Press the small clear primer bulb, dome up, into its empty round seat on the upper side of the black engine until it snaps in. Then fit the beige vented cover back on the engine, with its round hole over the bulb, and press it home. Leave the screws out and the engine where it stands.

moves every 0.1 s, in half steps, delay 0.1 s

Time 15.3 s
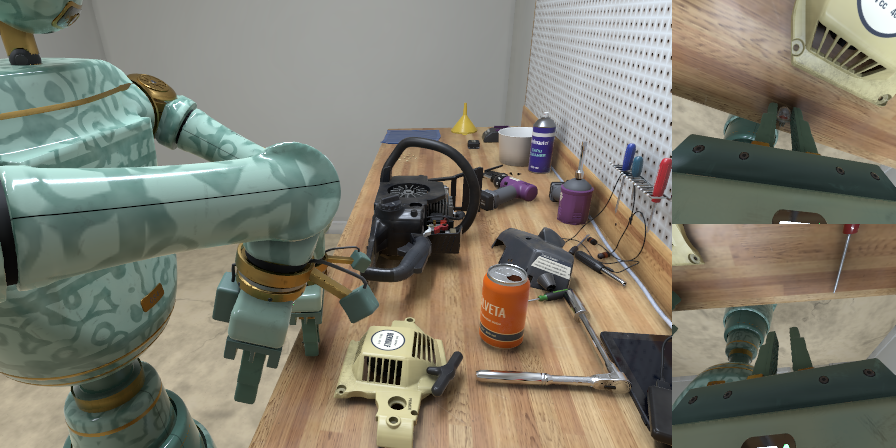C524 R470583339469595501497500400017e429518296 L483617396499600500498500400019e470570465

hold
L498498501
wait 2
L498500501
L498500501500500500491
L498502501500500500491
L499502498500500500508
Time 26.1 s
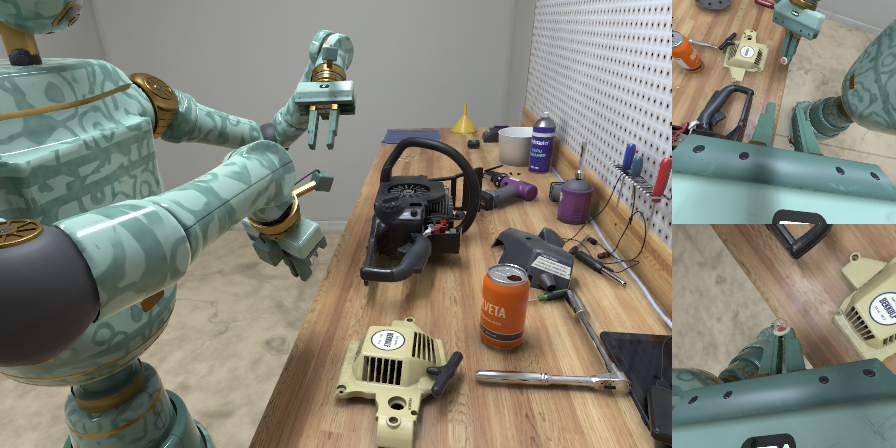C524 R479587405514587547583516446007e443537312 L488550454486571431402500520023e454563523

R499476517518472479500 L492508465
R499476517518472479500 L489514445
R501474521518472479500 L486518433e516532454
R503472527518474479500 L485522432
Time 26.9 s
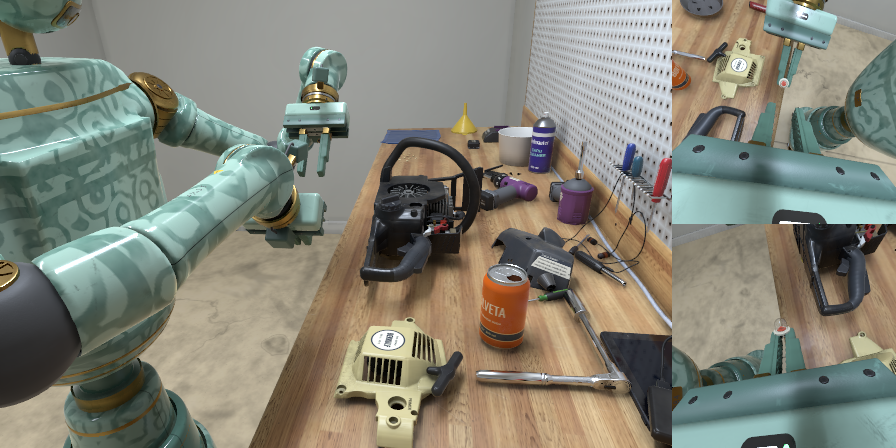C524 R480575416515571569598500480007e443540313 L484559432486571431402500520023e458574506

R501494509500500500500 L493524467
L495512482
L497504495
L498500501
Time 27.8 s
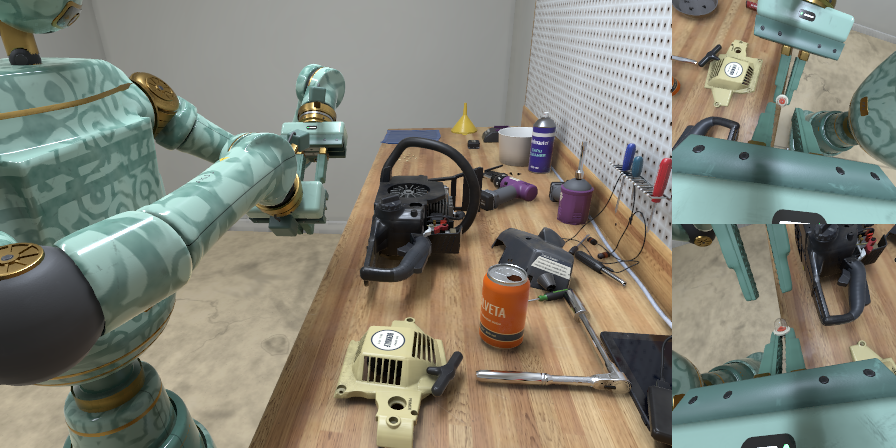C524 R481574418514571569598500480007e444540314 L482564426485571431402500520023e458578502

L497524481
L497526476
L496522479
L496516483
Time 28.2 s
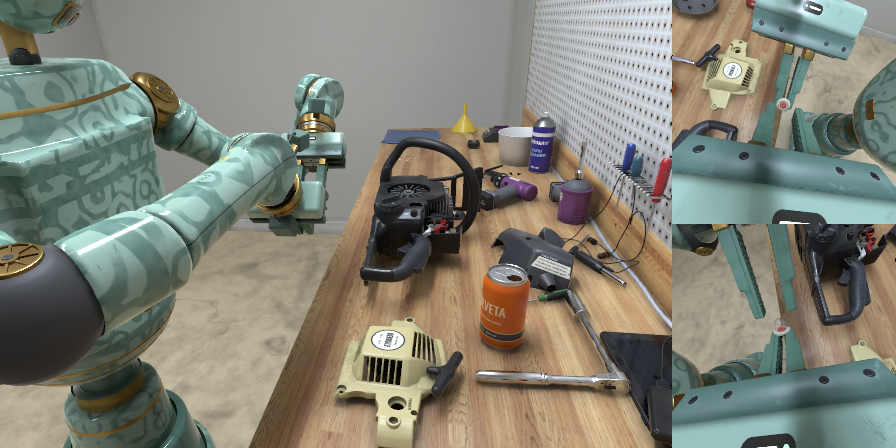C524 R481574418514571569598500480007e444540314 L482569422486571431402500520023e455582498

L498510489
L498506494
L498504497
hold
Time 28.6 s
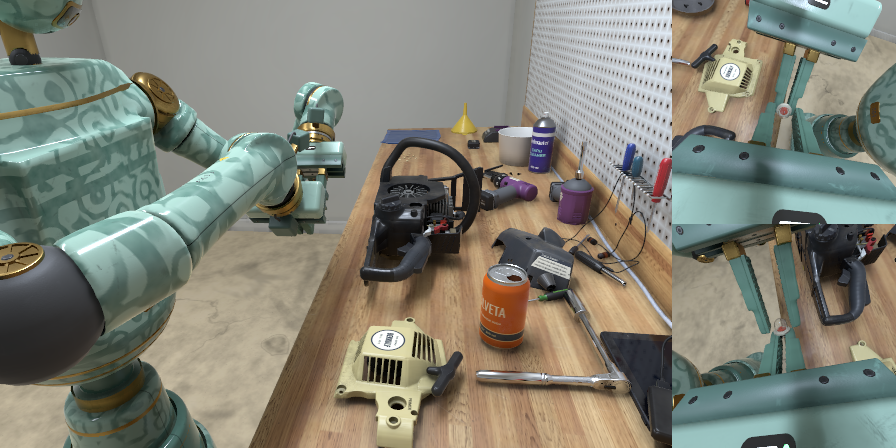C524 R481574418514571569598500480007e444540314 L482571420486571431402500520023e455584497

hold
hold
L500498500500500500497
hold
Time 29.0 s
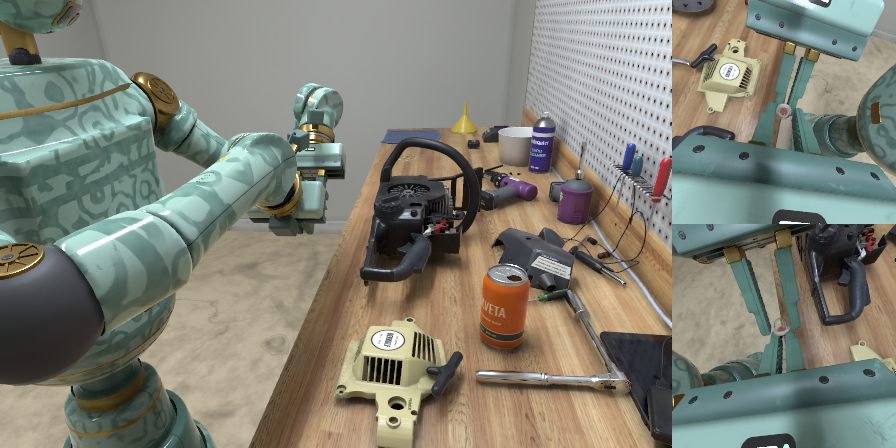C524 R481574418514571569598500480007e444540314 L482571419486571431402500520020e455584497

L498498501500500500497
Le498504494
L498500501500500500497
hold
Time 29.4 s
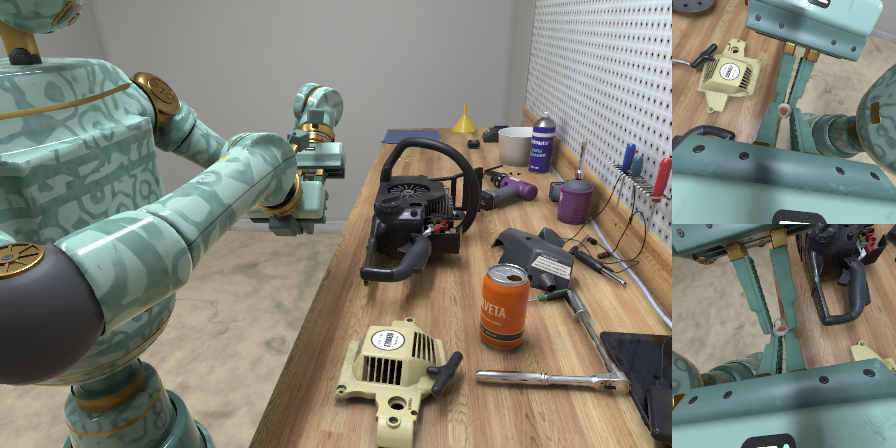C524 R480574418514571569598500480007e444540314 L482571420486571431402500520015e455584496

L500500500500500500497
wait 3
R500498500500500500524
hold
hold
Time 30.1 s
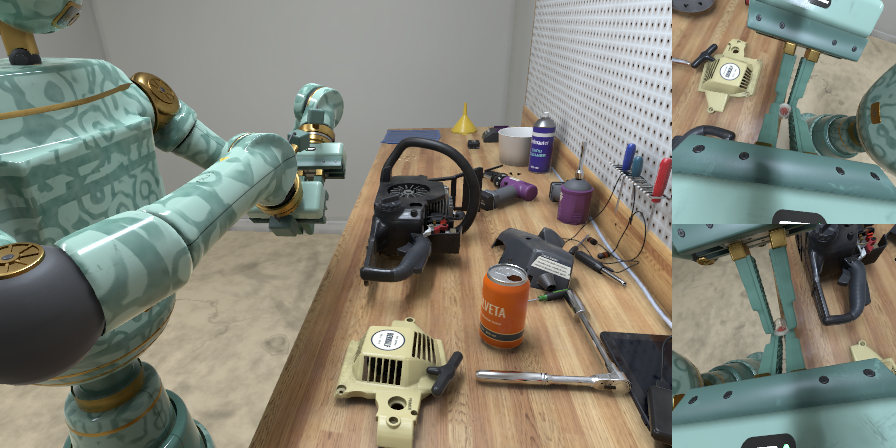C524 R481574418514571569598500480030e444540314 L482571420486571430402500520014e454584496

hold
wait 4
R496494491
R494484475
R491472456 L499492506
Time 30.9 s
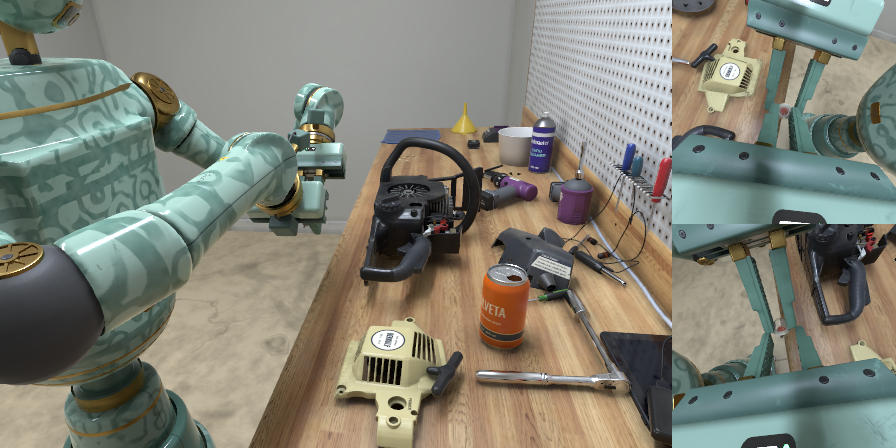C524 R480573417514571569598500480031e443539312 L482571420486571430402500520014e455584496

R484464439 L501482516
R476466422496498500504 L513474532504500500500
R468476409489494502500 L530472547512502497500
R463486398485492503505 L551480560522506493500e535436537
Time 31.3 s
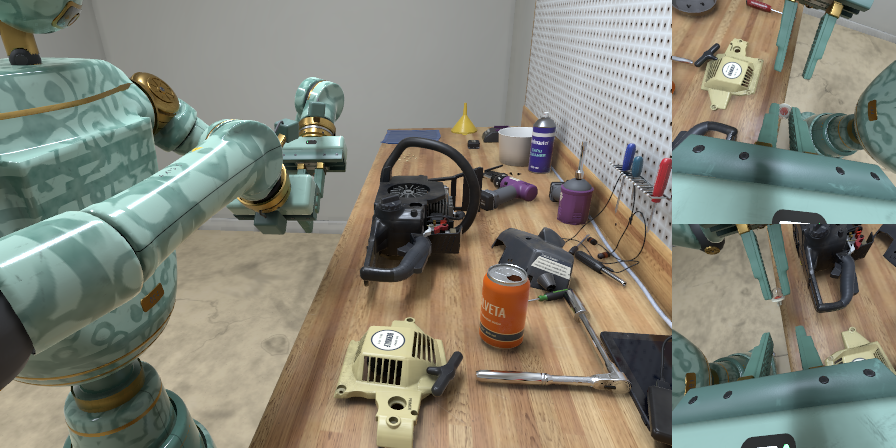C524 R476567402514572568598499481035e434535300 L484568424487572432402500520014e458577502

R461492394482492502500 L569496567530508491500e537432528
R458494394481492503504 L581504567536508489500
R457494392482492505500 L585506566537508488500e537416524
R459492391482492505505 L587506568537508488500e534408523
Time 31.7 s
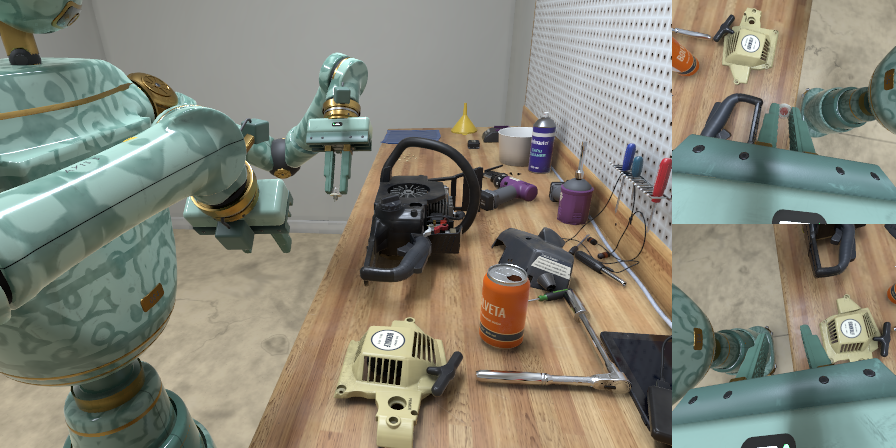C524 R468565380510580559599498486044e419529288 L499566439489586450403502525014e466562507

R457494392481492503500 L586506571538508490500e529410515
R457494392481492503504 L587504572540508488500e528420499
R456492391481494503500 L588502570539508487500e525430487
R457494389482494505505 L585508566536506486500e524446478
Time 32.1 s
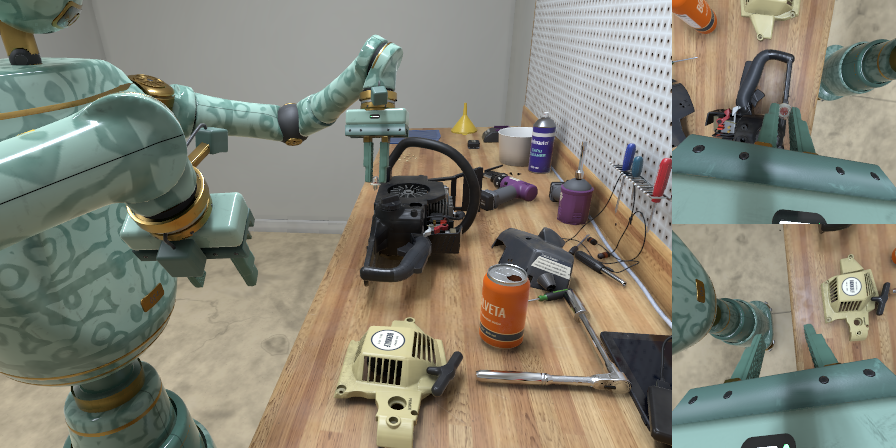C524 R459564358506587549600498491053e402526281 L518567454493597476405501531014e472544508

R457492389481492503500 L581512562535506487500e520460473
R461494402482492505500 L563526550530506491500e513488472
R469494418483494504500 L538542530519504493500
R479496445489496502500 L516550514
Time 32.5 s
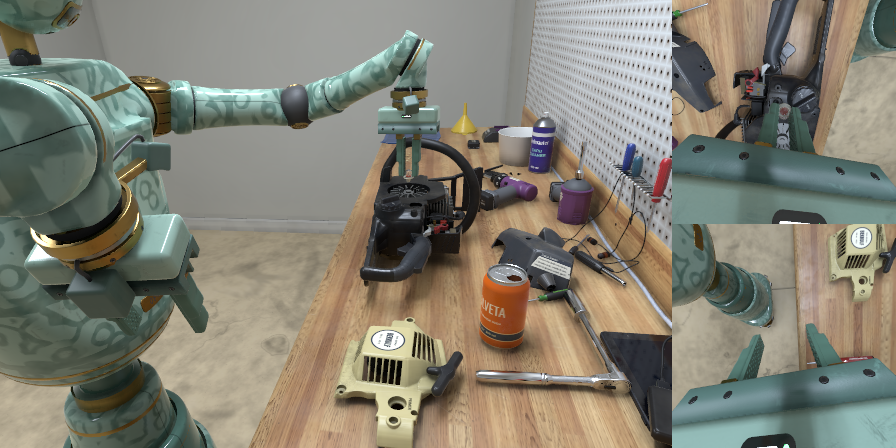C524 R451562336502592538600499496058e388525278 L533571467499600497406500535014e475541503

R488498474494498502500 L505544504
R497500495497500502503 L500528500
R500500500498500501500
hold
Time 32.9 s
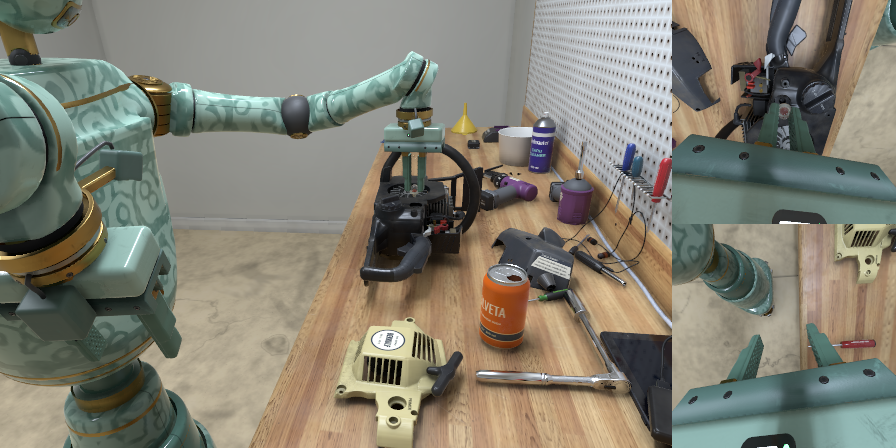C524 R449562331501594534600500497061e387525278 L534579468500600499406501535014e474545502

hold
hold
L500500500
hold
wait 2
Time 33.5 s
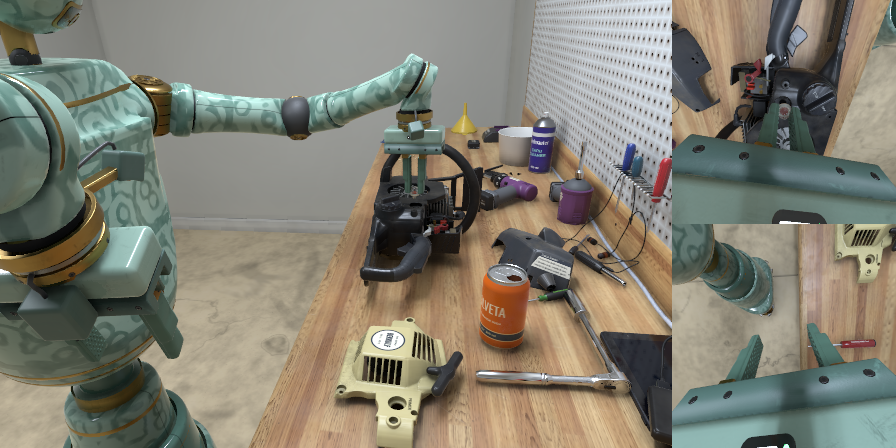C524 R449562331501594534600500497061e387525278 L534579467501600499406501535014e474545502

L499504503
L502510506
L503516505
L501520502
L498522501
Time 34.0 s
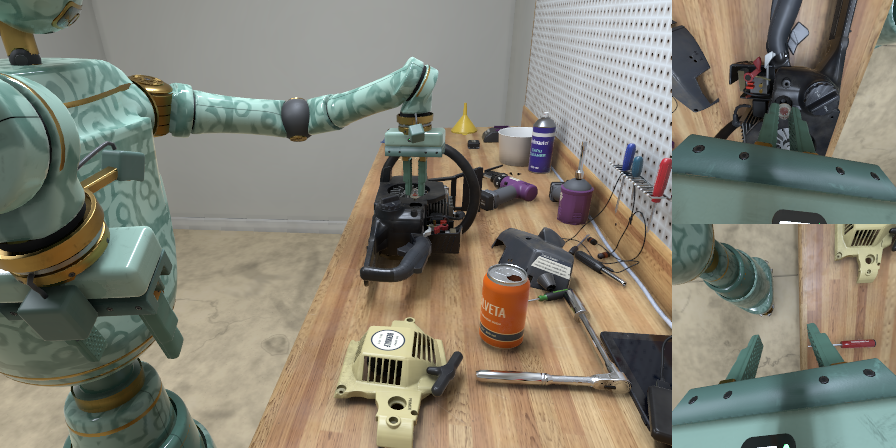C524 R449562331501594534600500497061e387525278 L535582468501600499406501535014e474547502

L498520501
L500514500
L500510500
L500506500
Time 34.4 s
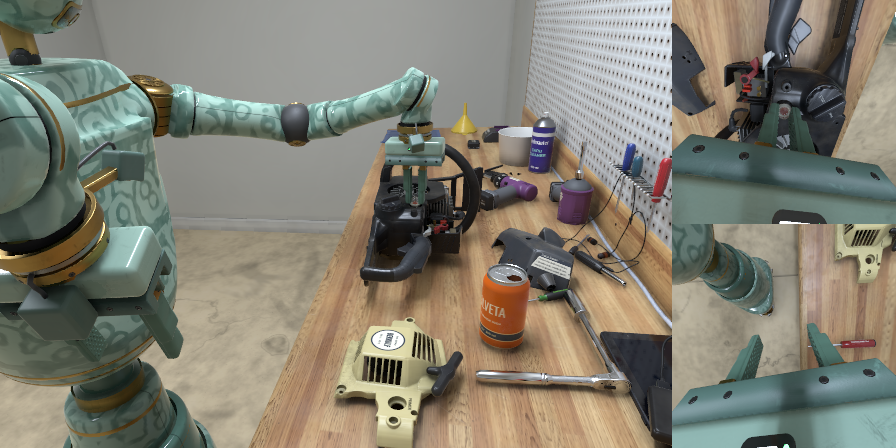C524 R449562331501594534600500497061e387525278 L535585468501600499406501535015e473549502

L498508501
hold
hold
L499506498
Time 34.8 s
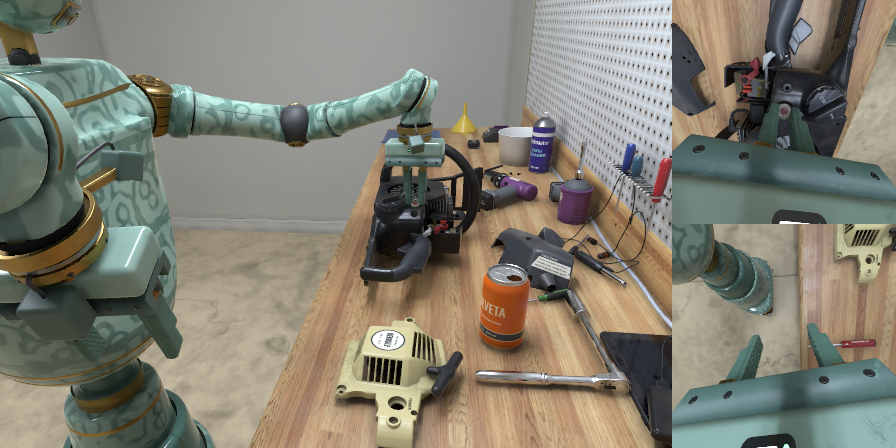C524 R449562331501594534600500497061e387525278 L535585468501600499406501535015e473549502

L501506497
L500506500
hold
L498506501
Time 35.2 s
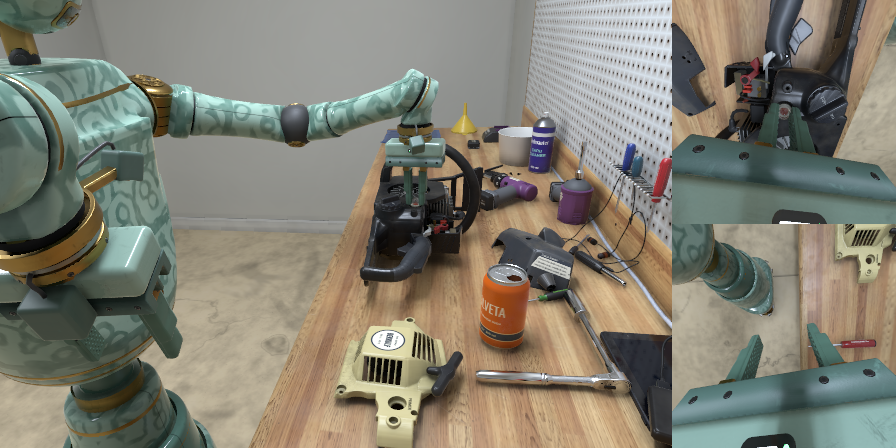C524 R449562331501594534600500497061e387525278 L535586468501600499406501535015e473549502

L497504502
L496504500
hold
L496504498
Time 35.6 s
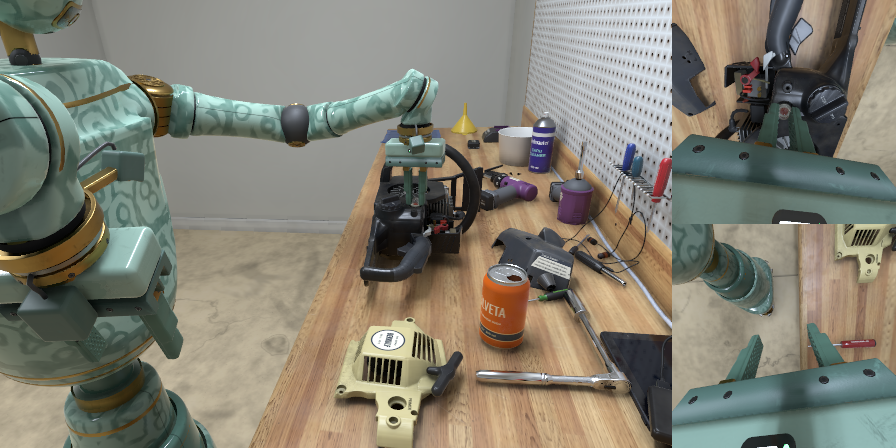C524 R449562331501594534600500497061e387525278 L535586468501600499406501535014e473549502

hold
L499504498
L501504497
L502504499
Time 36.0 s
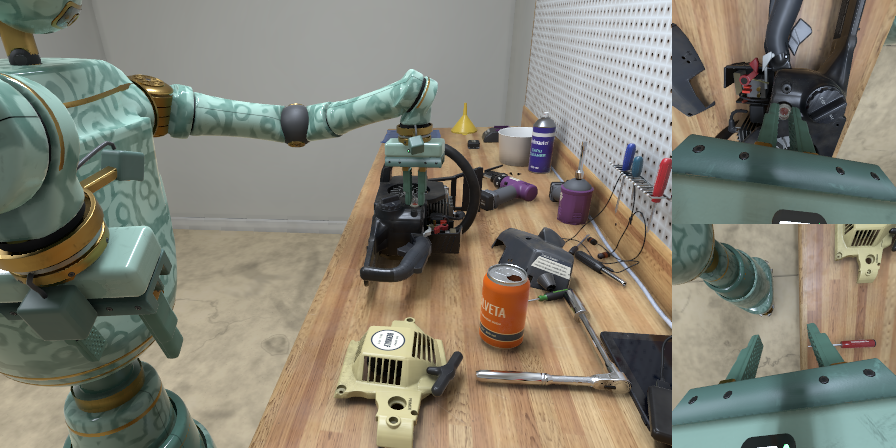C524 R449562331501594534600500497061e387525278 L535586468501600499406501535014e473549502

hold
L500506500
hold
L498506501
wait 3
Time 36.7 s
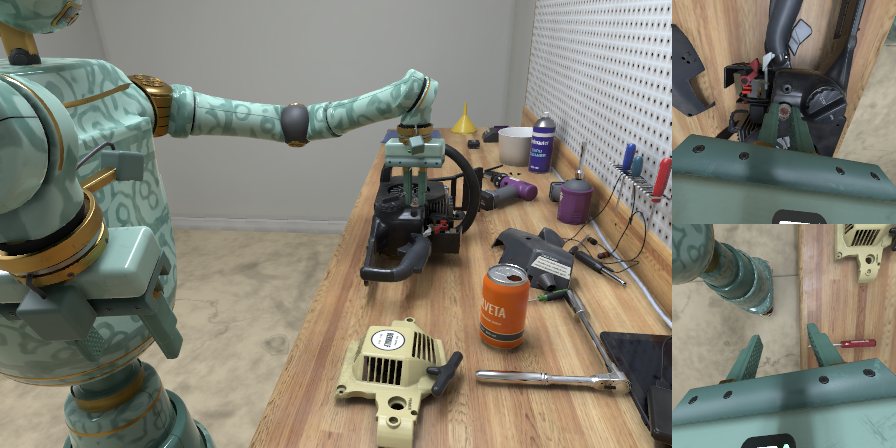C524 R449562331501594534600500497061e387525278 L535586468501600499406501535014e473549502

L500498500
L500492500503500501500
L499488503509500496500
L498490501516500495500
L498494501512500497500
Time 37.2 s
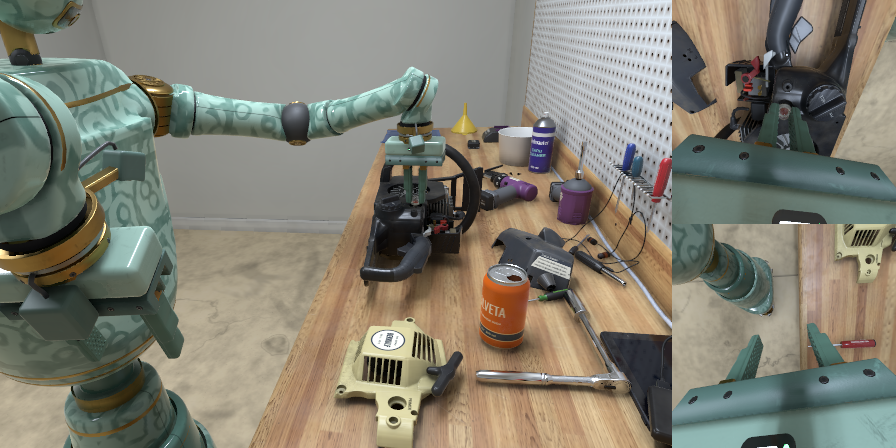C524 R449562331501594534600500497061e387525278 L535584468503600506406500535014e474548502

hold
L500502500
L500506500
L498506501
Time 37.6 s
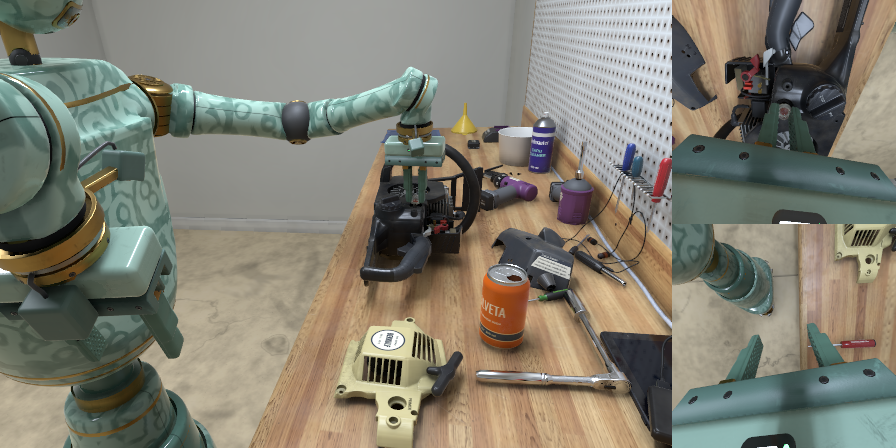C524 R449562331501594534600500497061e387525278 L535585468503600508406500535014e474548501

L498506501
L498504501
L500504500
L500506500
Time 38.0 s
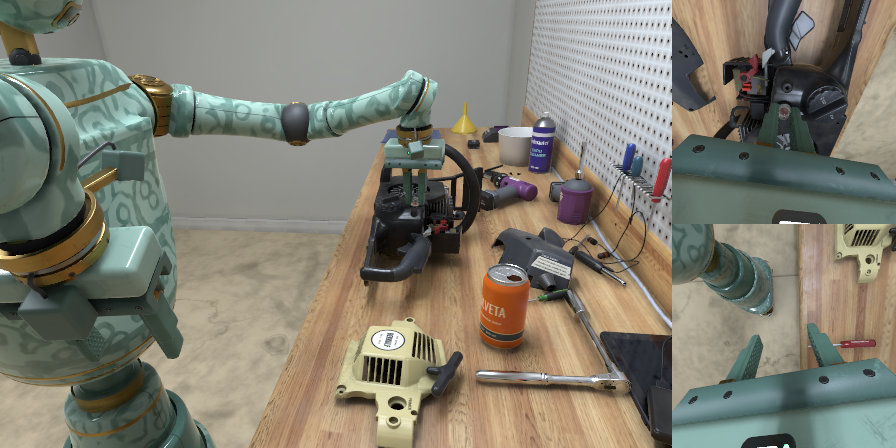C524 R449562331501594534600500497061e387525278 L535586469503600508406500535014e474548501

hold
L498502501
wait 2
L498500501500500500506
hold
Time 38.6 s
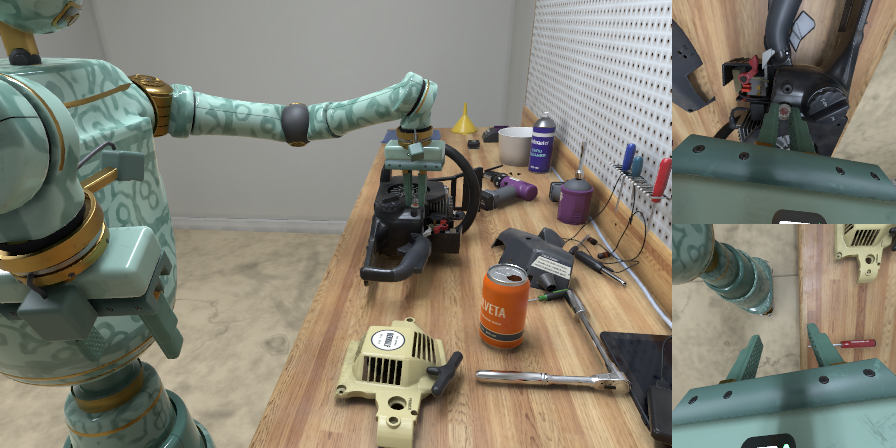C524 R449562331501594534600500497061e387525278 L535586468503600508406500535017e474549501

hold
L500498500
L500490500496500500500
L499480498492500503500
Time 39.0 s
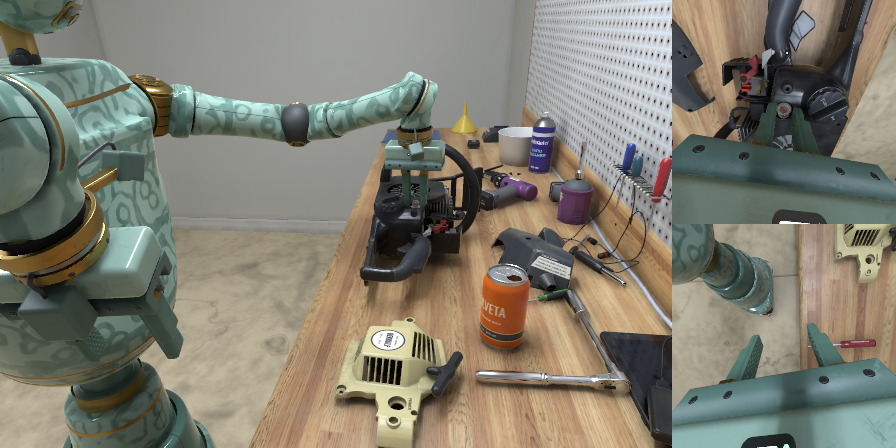C524 R449562331501594534600500497061e387525278 L535586468503600507406500535020e474548501

L498476501491502504500
L498480501491502504500
L500488500
hold
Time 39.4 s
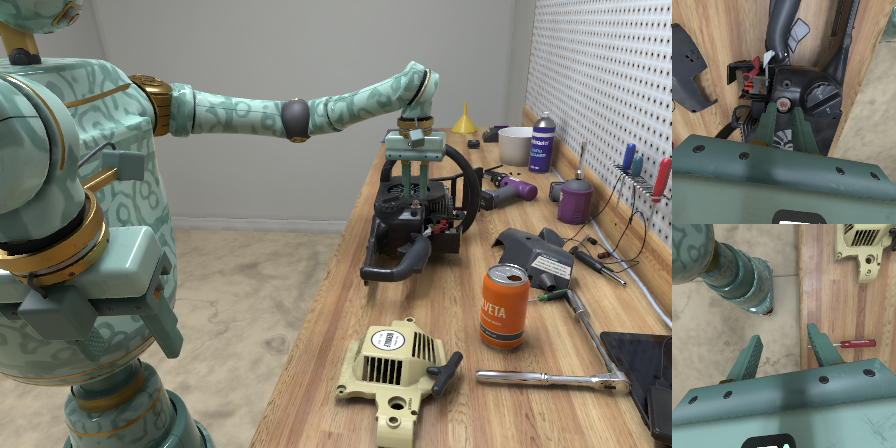C524 R449562331501594534600500497061e387525278 L535582468500600501407500536020e474546502

hold
L498500501500500500479
L498498501
hold
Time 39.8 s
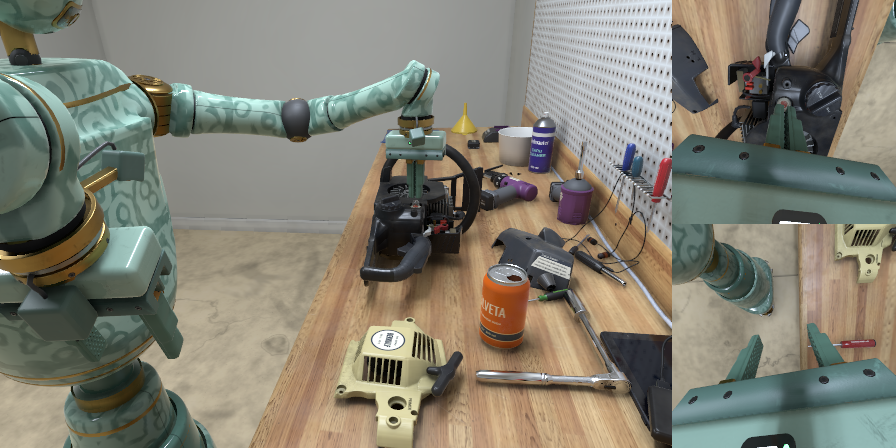C524 R449562331501594534600500497061e387525278 L535582468500600500407500536000e474546502

hold
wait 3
L500504500
L500508500
L497514499
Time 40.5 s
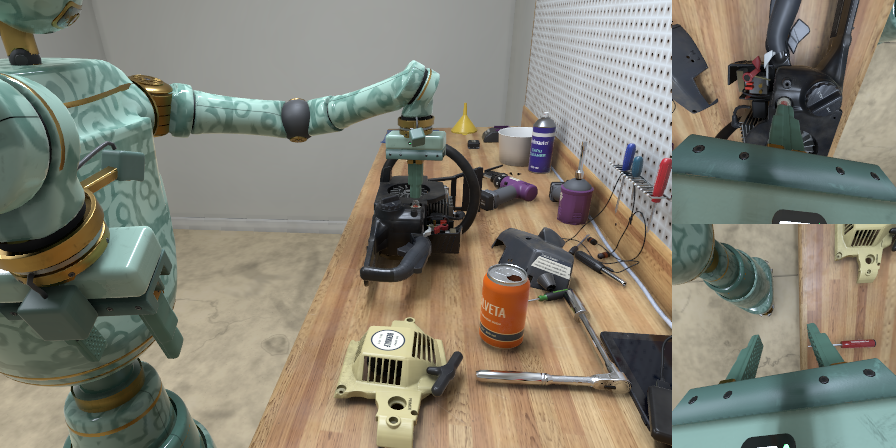C524 R449562331501594534600500497061e387525278 L535582468500600501407500536000e474547502

L497516499
L498516501
L498518501
L500522500
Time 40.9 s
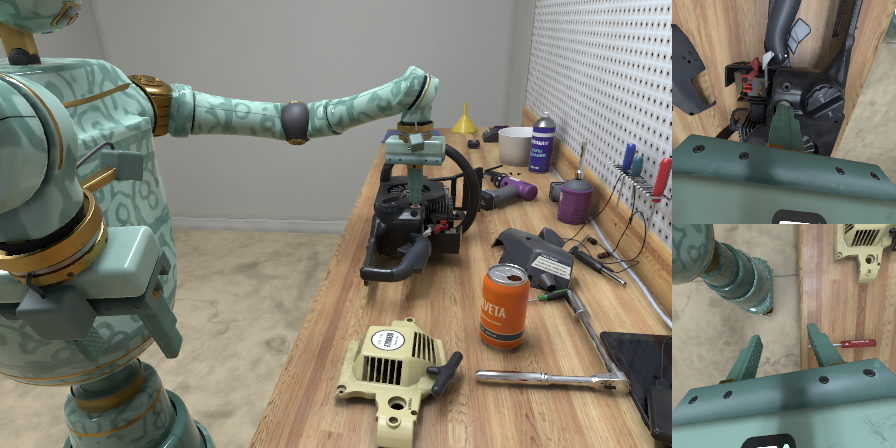C524 R449562331501594534600500497061e387524278 L535585468501600500407500536000e474548502

L500524500
L498526501
L499530503
hold
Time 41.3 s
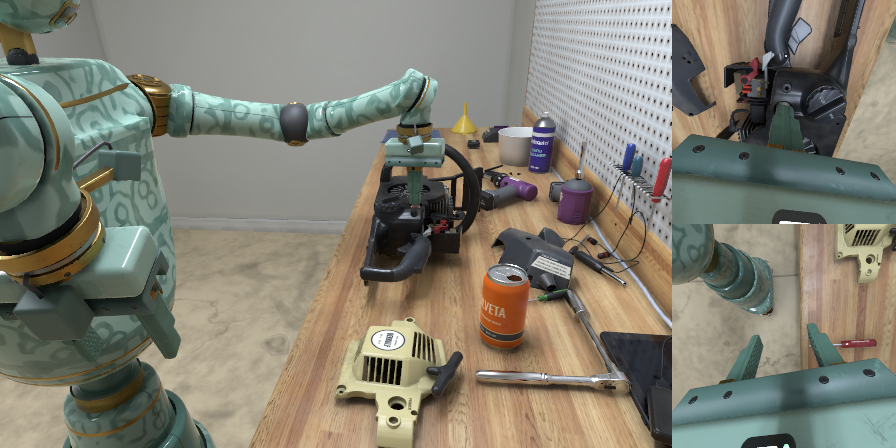C524 R449562331501594534600500497061e387524278 L535586468502600500407501536000e473549502

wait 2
L498528501
L498524501
L498514501
L498502501
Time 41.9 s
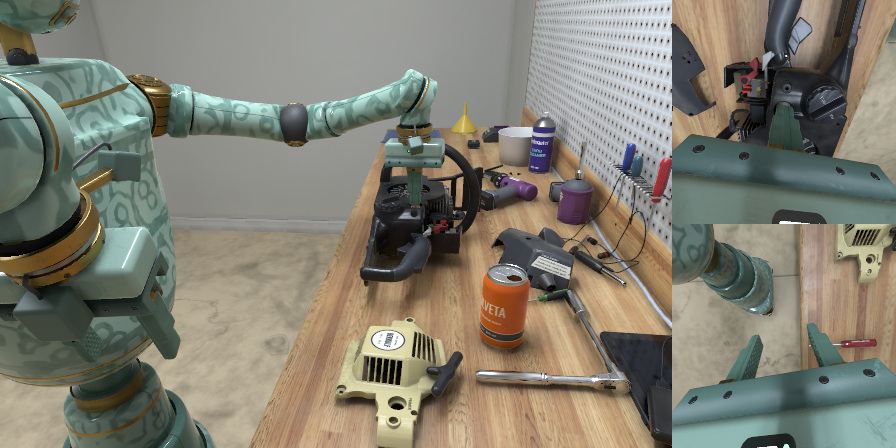C524 R449562331501594534600500497061e387525278 L535586468501600500407501536000e474549502

L500486500
L500472500501500502533
L500458500
L498452501500500500540
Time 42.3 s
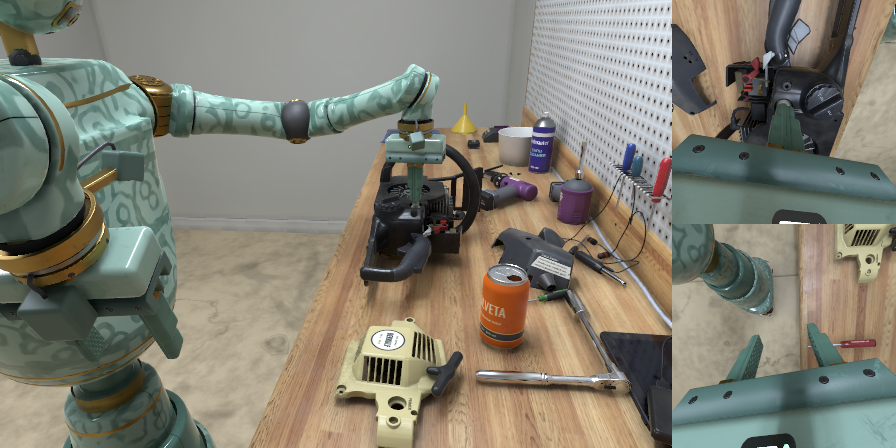C524 R449562331501594534600500497061e387525278 L535581468500600501407500536027e475545502

L498458501500500500527
L500470500
hold
hold
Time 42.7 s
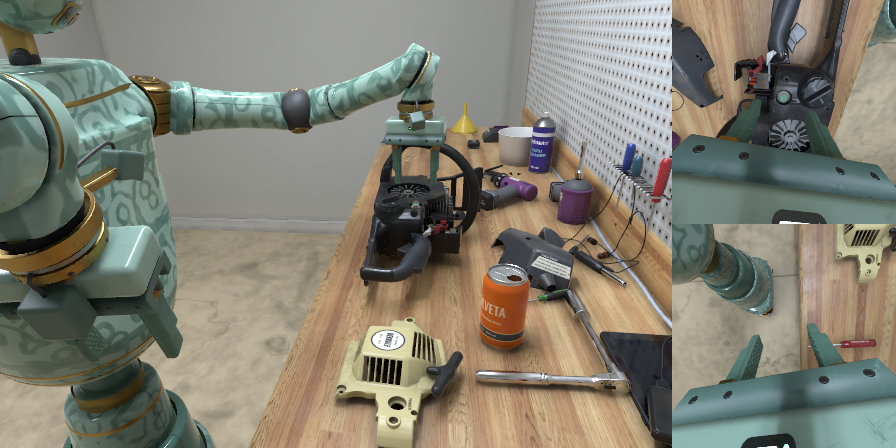C524 R449562331501594534600500497061e387525278 L535574468500600501407500536060e475541502

L498500501
hold
hold
L490504473499500498503
L479510445497500499506e503514486
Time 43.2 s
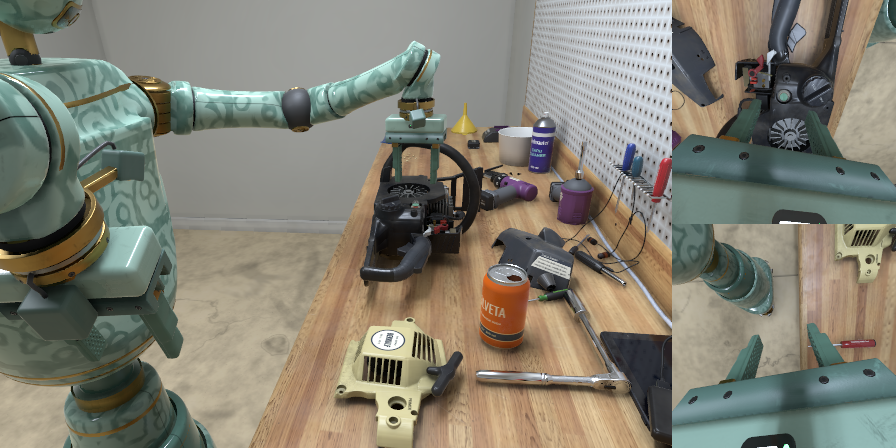C524 R449562331501594534600500497061e387525278 L534574467500600500407500536062e475541502

L470514420497500499500e505520475
L464516404496500498504
L460518397496502498500
L460518397496502498503
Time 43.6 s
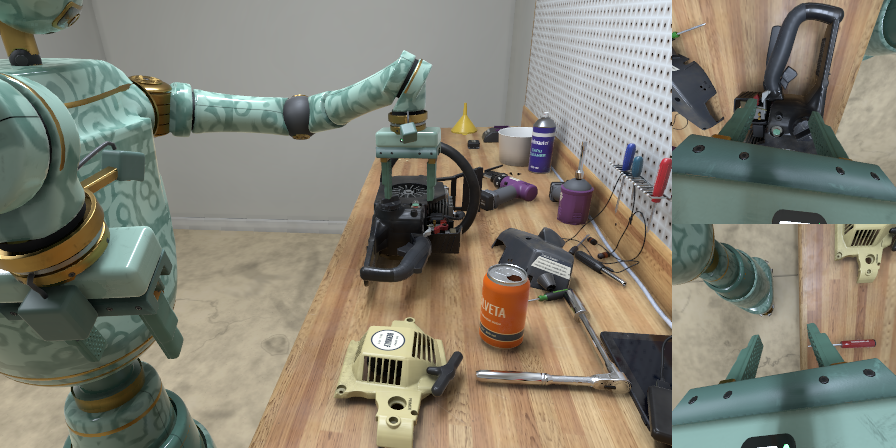C524 R449562331501594534600500497061e387525278 L527578447502600499407502536070e477545495

L460518397
L462518396497500499504
L461518394494500499500e506518439
L459518396494500499504e503522434
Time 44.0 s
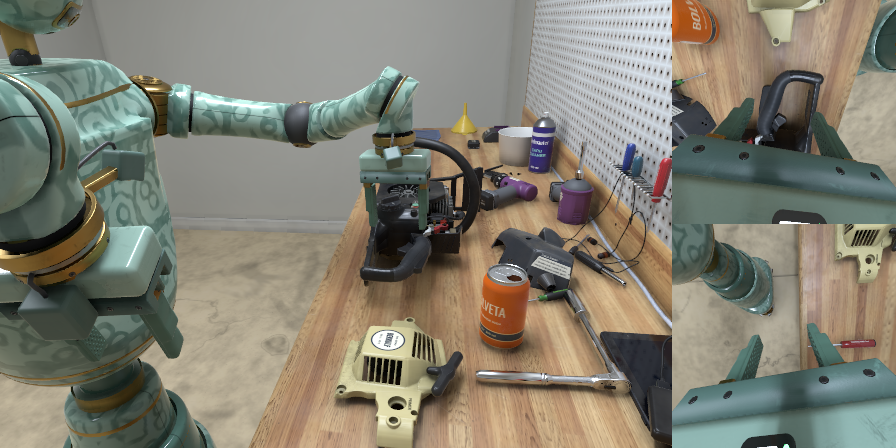C524 R449562331501594534600500497061e387525278 L519582425503600497407504536077e479547484

L460518397496502498500
L461518399496502498503
L460518397
L460518397496500498504
